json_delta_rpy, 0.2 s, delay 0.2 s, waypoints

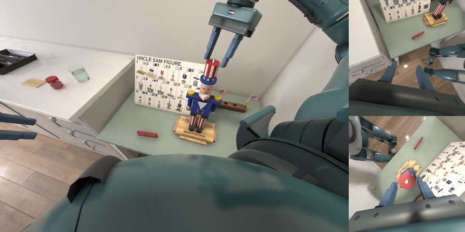R 352 -323 401, -4 30 -95, 99 17 1, 53. L 461 250 283, 10 -56 -82, -99 -16 -1, 51. Base. Head -29 52. Camera 96 -36 574, 54 -30 -78, -48 -88 0

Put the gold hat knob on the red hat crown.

{"right": {"position": {"x": 31.7, "y": -0.2, "z": 51.5}, "rotation": {"roll": 9.7, "pitch": 1.7, "yaw": 0.6}}, "left": {"position": {"x": -0.7, "y": 0.1, "z": 0.2}}, "base": {"forward": 0.2, "left": 0.2, "turn_left": 0.0}}
